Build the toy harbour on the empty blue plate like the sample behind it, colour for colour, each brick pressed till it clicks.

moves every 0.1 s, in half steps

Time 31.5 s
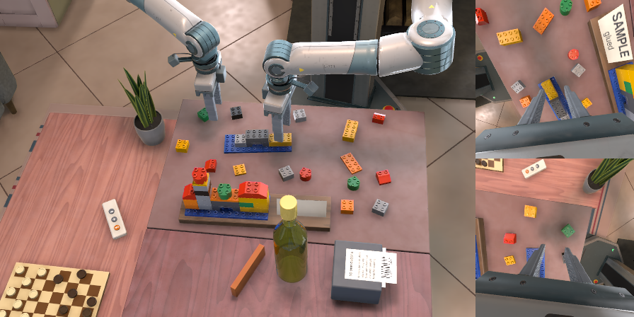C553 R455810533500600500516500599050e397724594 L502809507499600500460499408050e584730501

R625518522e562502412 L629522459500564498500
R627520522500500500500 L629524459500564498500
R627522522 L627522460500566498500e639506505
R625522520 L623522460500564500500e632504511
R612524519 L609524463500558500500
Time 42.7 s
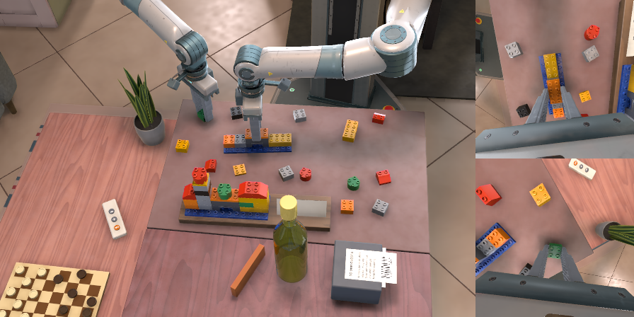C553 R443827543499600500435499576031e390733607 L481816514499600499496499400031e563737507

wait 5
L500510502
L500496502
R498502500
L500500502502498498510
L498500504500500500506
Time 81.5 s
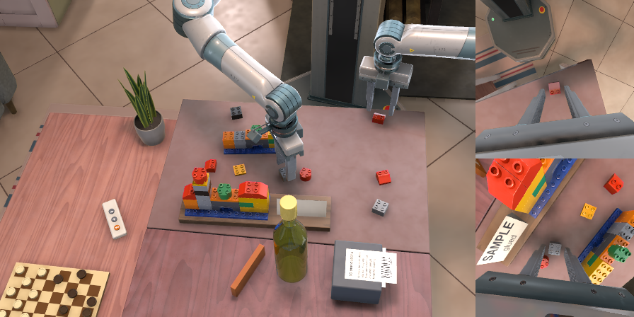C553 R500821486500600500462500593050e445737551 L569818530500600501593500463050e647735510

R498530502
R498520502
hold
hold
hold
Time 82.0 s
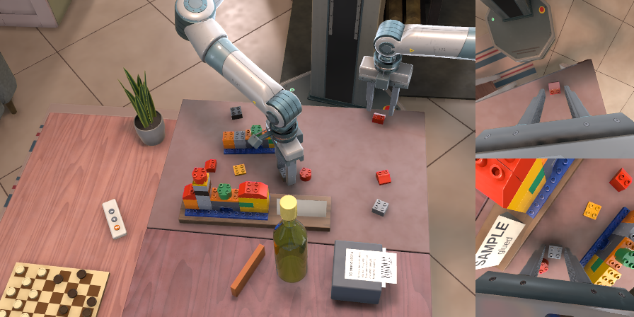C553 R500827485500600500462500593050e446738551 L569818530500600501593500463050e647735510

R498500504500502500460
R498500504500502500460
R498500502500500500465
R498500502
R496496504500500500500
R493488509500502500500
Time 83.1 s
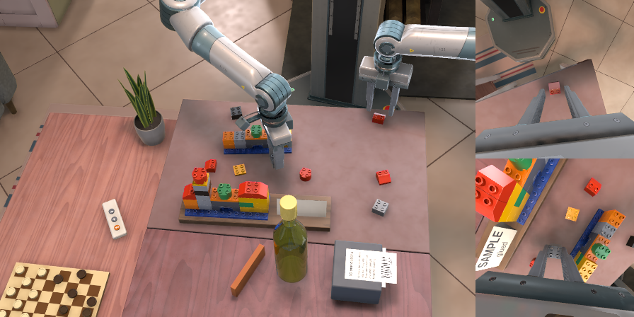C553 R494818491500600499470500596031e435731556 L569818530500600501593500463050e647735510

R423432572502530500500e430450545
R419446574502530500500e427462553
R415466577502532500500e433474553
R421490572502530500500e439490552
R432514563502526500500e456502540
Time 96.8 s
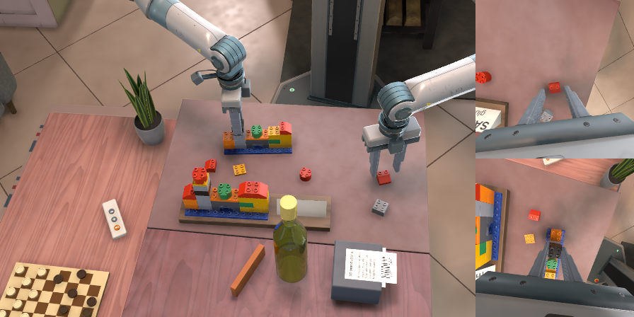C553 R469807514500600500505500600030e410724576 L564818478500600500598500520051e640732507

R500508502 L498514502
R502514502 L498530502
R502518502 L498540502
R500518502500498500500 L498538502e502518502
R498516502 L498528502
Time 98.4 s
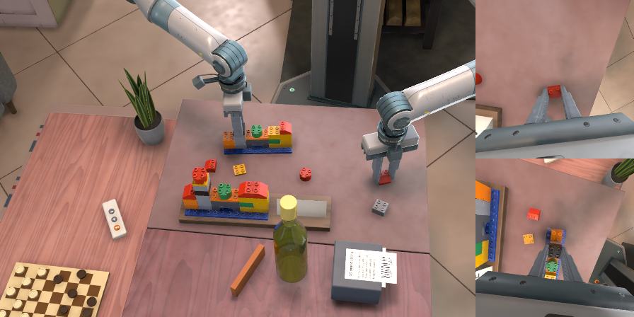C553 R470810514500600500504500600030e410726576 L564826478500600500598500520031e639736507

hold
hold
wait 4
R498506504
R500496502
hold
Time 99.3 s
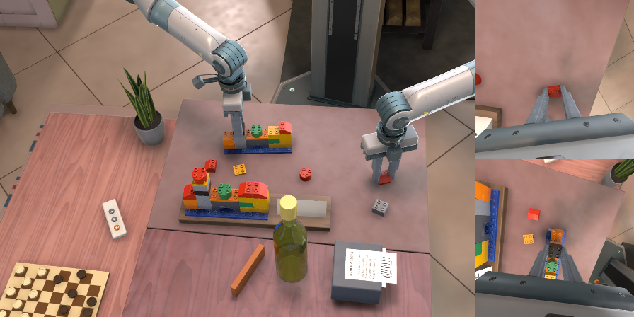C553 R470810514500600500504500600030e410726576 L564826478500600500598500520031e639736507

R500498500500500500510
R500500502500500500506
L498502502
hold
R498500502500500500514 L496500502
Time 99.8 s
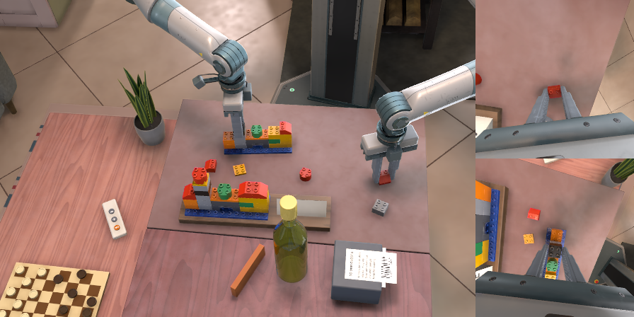C553 R470810514500600500504500600036e411726576 L564826478500600500598500520031e639736507

R498492502 L490494505500506500500
R498480502 L479486512500514500500
R496458500 L456472522498532500500
R492442499e509464493 L431460535498548500500
R481446490500502498500e511468491 L408454545500566500500
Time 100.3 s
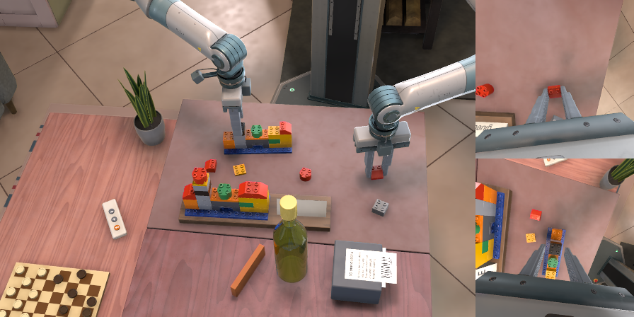C553 R469804513500600500504500600050e410723576 L558822481500600500600500504031e635734505

R468464477500504498500e513478489 L393452553500578500500
R450502463500506500500e515504485 L385454557502584500500
R439534450500506500500e518518480 L381452558500586500500
R430560444500506500500 L381452558500584500500e408478485
R430570444500508500500 L381452558500584500500e405476489
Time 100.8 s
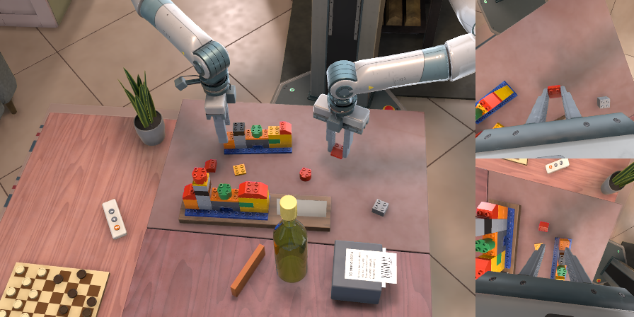C553 R459804505500600501508499600050e410723576 L533812493500600500583500444031e614729501

R437572450 L381452558500586500500e405474495
R446568459498506502500 L381456560500586502500e405478499
R463554471 L381462560500588502500
R478534484 L383466558500586500500
R489520495 L393484555500580500500
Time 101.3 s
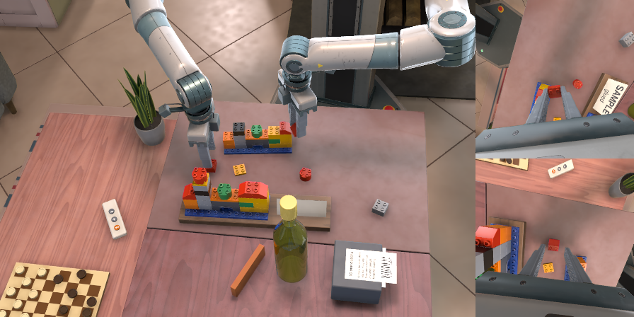C553 R449816496500600501512499599050e413731573 L510803505500600500537500407031e589723501

R496510500498500500500 L406496547500568500500
L433508535500548502500
R500502502 L458512520500530502500
L481510510
L492506505
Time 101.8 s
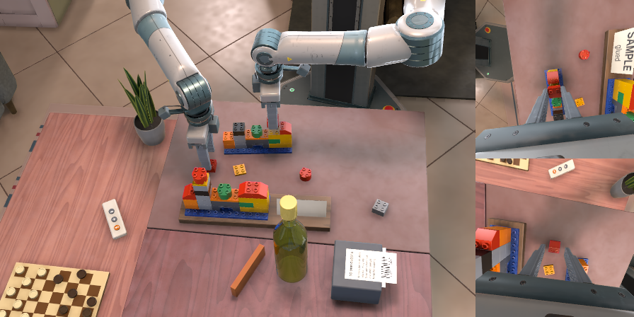C553 R448818496500600500512500599050e413732573 L493802513500600501496501400031e575725503

hold
hold
hold
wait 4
R498516502 L500510502500502498500
R498532502500502500500 L502516502
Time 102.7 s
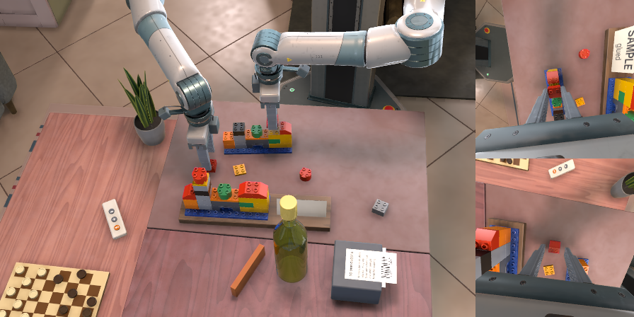C553 R448819496500600500512500599050e413732573 L493803513500600500495500400031e575726503

R498542502 L502522502
R498540500 L500524502
R500530500 L500524502e518512494
R500520502 L502524502e518512494
L500520502e518512494
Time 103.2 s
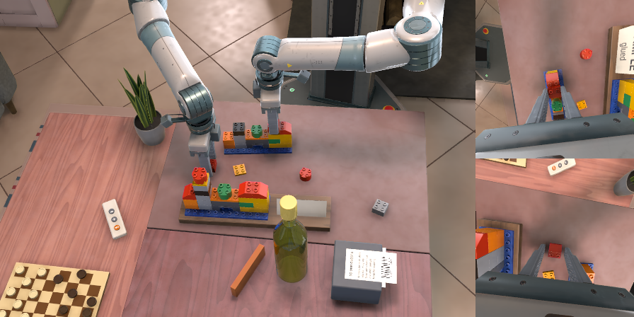C553 R448826496500600501513500599050e414736572 L494808513500600501495501400031e575728503

R498506504498500500460 L500520502e518514494
R498502502500500500460 L500518502498500500500e518510494
R498500502500500500461 L500518502
L500524502
L500530502500500500500
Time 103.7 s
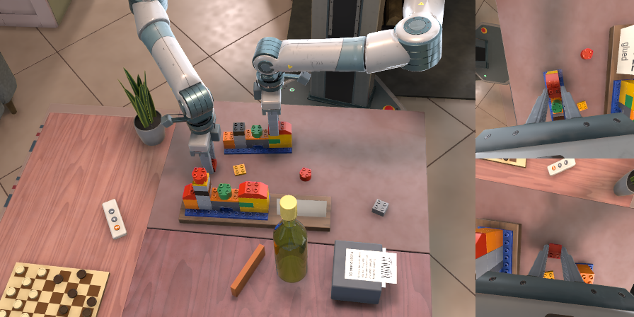C553 R448826496500600500513500599031e414737572 L494809513500600500495500400031e575729503

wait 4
R498502500
hold
hold
R498502500 L500516502
L498502502
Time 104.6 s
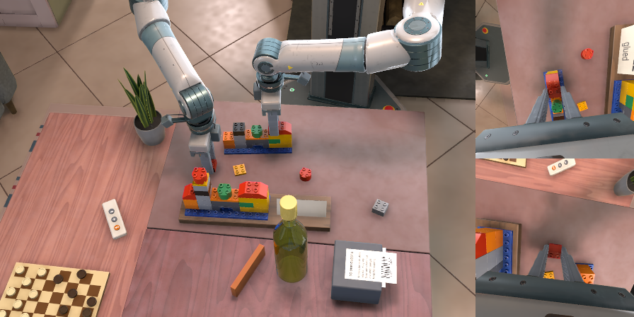C553 R448826496500600500513500599031e414737572 L494809513500600501495501400031e575729503

L498498502
L498496502
hold
L498498504
R498502502 L498506504
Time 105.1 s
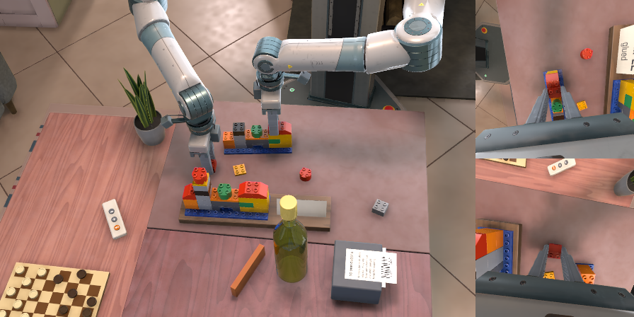C553 R448826496500600500513500599031e414737572 L494809513500600500495500400031e575729503

L498512502
L498516502
L500516502
L500522502
L500524502
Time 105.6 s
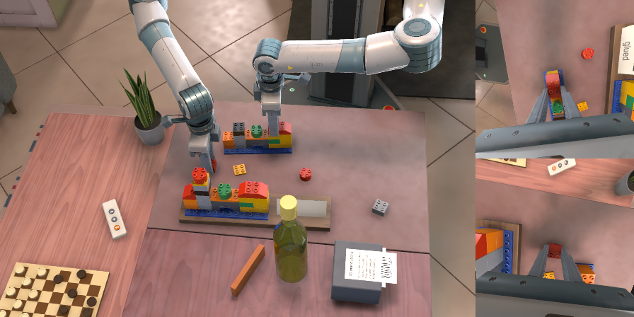C553 R448827496500600500513500599031e414737572 L494810513500600500495500400031e575730503

hold
hold
L500508502
L498496502
hold
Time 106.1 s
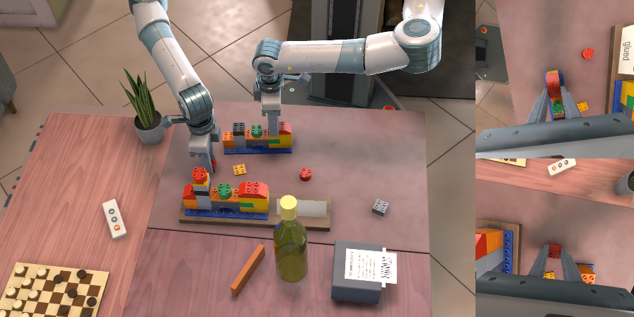C553 R448827495500600500513500599031e414737572 L494810513500600500495500400031e575730503

L498500502500500500510
L498500504500500500506
R498500504 L498500502500500500509
R503490508 L498490502
R507476513 L500476502
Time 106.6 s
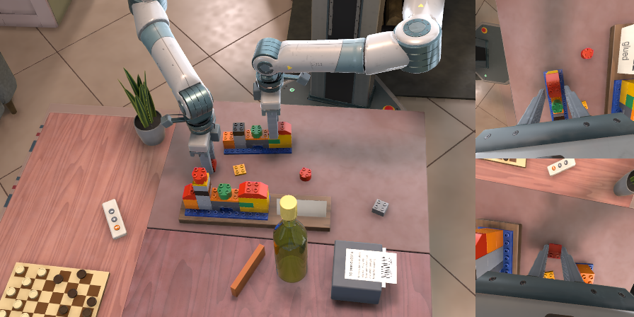C553 R448826496500600500513500599031e414736572 L494809513500600500495500400050e575730503

R517450527500498500500 L502452500
R526428542500494498500 L508434495e526456495
R536410559500492498500 L520432482500504500500
R543408570500492500500e484442518 L539446468500510500500
R545422572502492500500e491444513 L563476448500514500500
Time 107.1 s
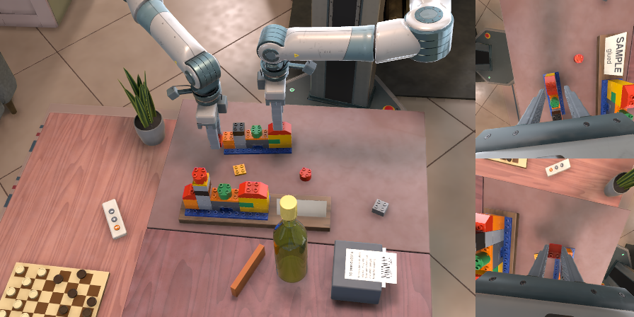C553 R455809506500600499509501600031e409727578 L498797509500600500492500400050e579721503

R542442564502492500500e497460506 L582504430500518500500
R531470547e502480500 L593528421500520498500
R517486530502496498500e507488493 L596532414500522498500
R508500517e511500487 L598536416500522500500
Re511502487 L600536414498520500500
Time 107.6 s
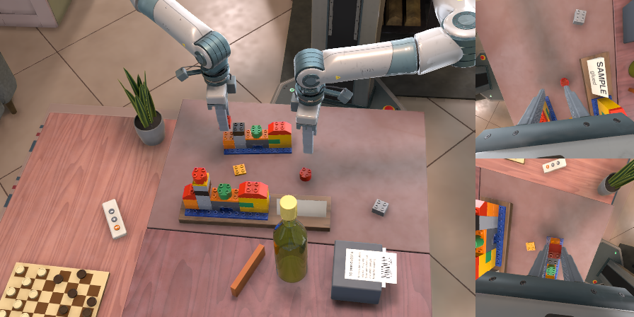C553 R461803514500600500505500600031e406722581 L519802490500600501476501403050e599724500

L600536414498520500500
L600538416498522498500
L598536416500522498500
L598536416500522500500
L598534414498520500500e567522510
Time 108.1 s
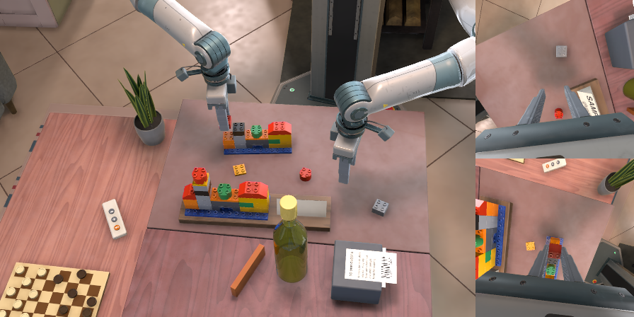C553 R461803514500600500505500600031e406722581 L541810470500600501460501408050e616729501

L596534416498520500500e559520510
L587536425498518498500e549522511
L572536439498516500500e535524507
L550530459498510500500
L532524475498506500500
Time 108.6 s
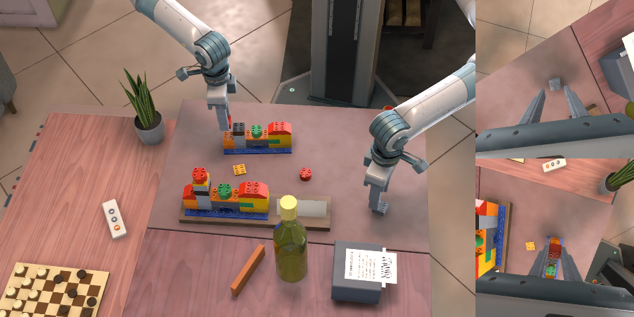C553 R461803514500600500505500600031e406722581 L558817456499600501450500414050e625733503

hold
L504506498
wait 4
L496500504
R500500504
hold
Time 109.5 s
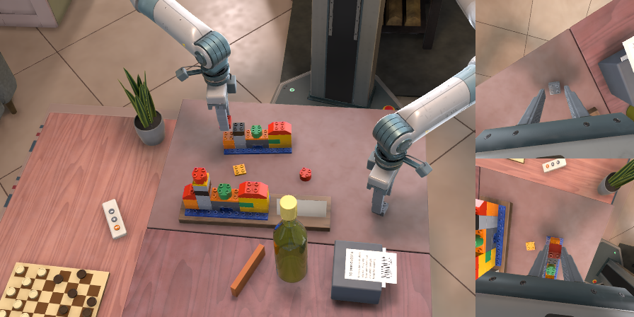C553 R461803514500600500505500600031e406722581 L559818455500600500449500414050e626734503

hold
R498502502
hold
R498504502 L498502502
R500512502 L498514502
R500522502 L498530502
R500528500 L500538502
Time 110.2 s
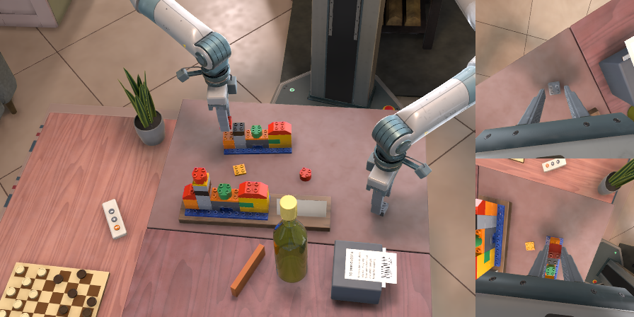C553 R461804514500600500505500600031e406723581 L558821455500600500449500414050e626735503

R498530500 L500538502
R498530500 L500528502
R498532502 L500520504
R500532504e518512478
R502532504e518510478 L498504502500500498460
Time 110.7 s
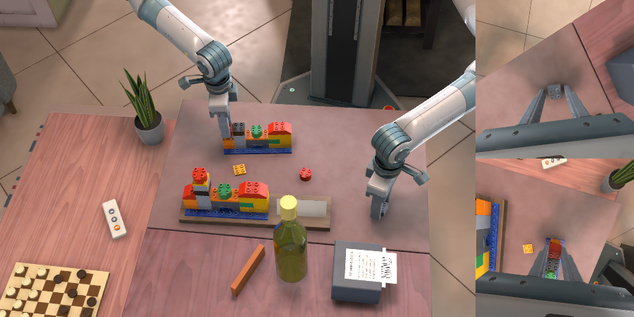C553 R461810514500600500505500600031e406727580 L559826455500600500449500414050e625738503

R502528502 L498500502500500498460
R500526502 L498500502500500500465
R498524504
R499520506
R499518506
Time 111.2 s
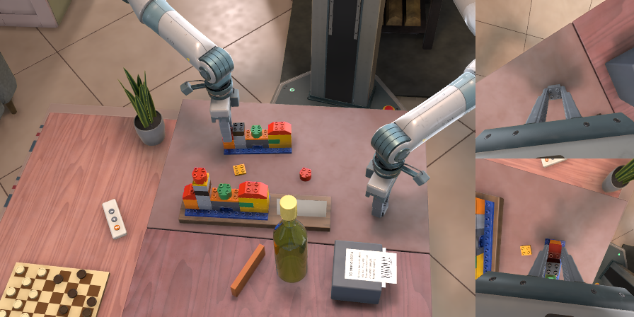C553 R461815514500600500505500600031e407729580 L559826455500600500449500414031e625738503

hold
hold
R498506504
R498498502
hold
R498500502500500500510
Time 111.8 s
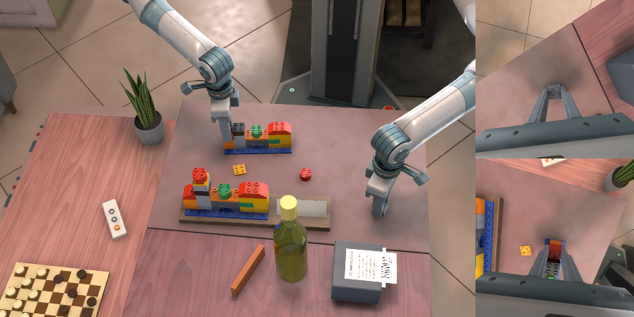C553 R461815514500600500505500600031e407729580 L559827455500600500449500414031e625738503

R498500502500500500506
hold
hold
R500500502500500500513 L498500504
R500492502 L493496507
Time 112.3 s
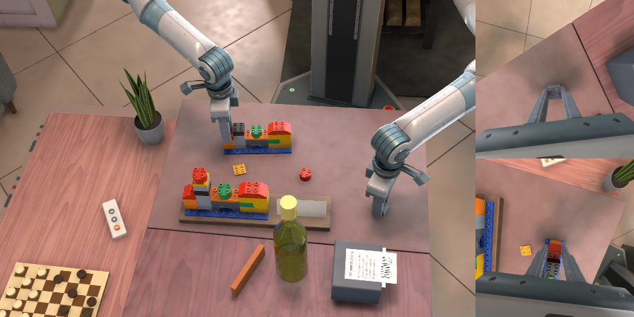C553 R461815514500600500505500600037e407729580 L559827455500600500449500414031e625738503

R498478502 L483488514500498500500
R496456500 L464478526500494500500
R492438497500498500500 L443472538500492500500
R479436486500494500500 L421468552500488498500
R461448472500490500500e515466487 L406466561500486500500
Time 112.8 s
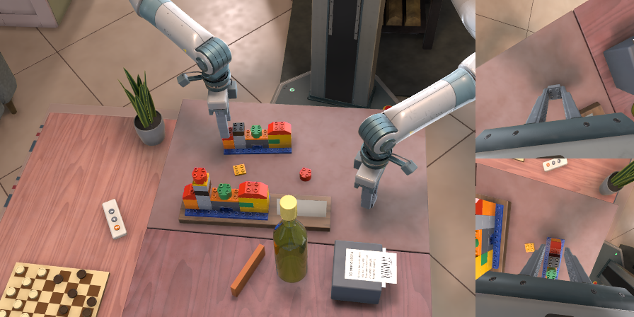C553 R461807514500600500504500600050e406724581 L552823459500600500452500412031e621736502

R439476454500486500500 L396466568500484500500e443488490
R422502439500482500500 L394468571502484500500e441486492
R413518430500478500500 L392466571502484500500
R409530429498478500500 L395468573500484500500
R417530434498480500500 L394468571500484500500
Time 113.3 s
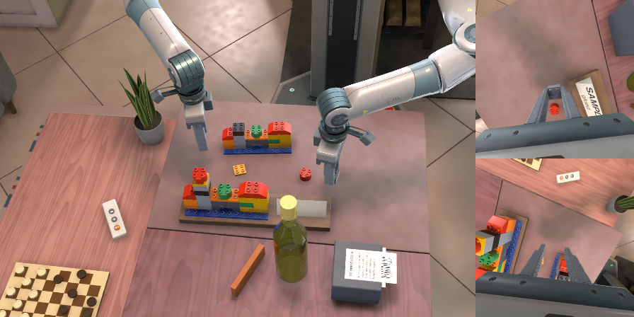C553 R444805500501600501490499599050e408725578 L527815476500600500464500407031e605732500

R430532446498484500500 L394468571500484500500e426486499
R452528464498488502500 L394468571500484500500
R470524479 L394468571500484500500
R485514491498496502500 L395468573500484500500
L392468571500484502500
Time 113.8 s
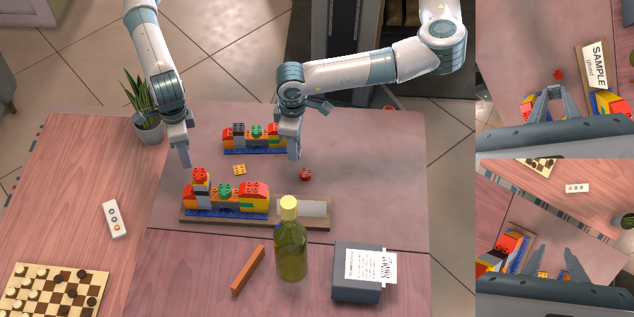C553 R434810492500600501481499598050e412730574 L504807491501600500476500403031e585729501

L392470571500484502500e413488516
L392474571500484502500e416488520
R500502502 L392478571500484500500e412486527
L396484570500484500500
L408490563500486500500
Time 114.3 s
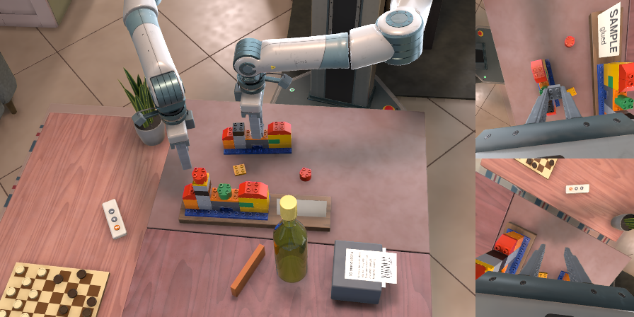C553 R434810491500600500481500598050e412730574 L483802505500600500488500401031e563726507

L423496552500488502500
L447506535500492502500
L468510521
L485510512500498500500
R498502502
